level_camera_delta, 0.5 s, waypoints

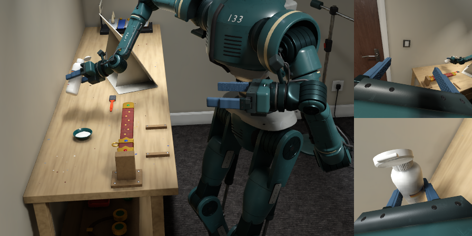R -440 738 1706, -92 36 15, 37 66 65, 48. L 85 454 949, -96 7 27, 28 13 95, 110. Base. Camera 890, -1 48 88, 100 2 0

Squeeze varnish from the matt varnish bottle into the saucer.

R496521554540505487498 L500500500 B500500500
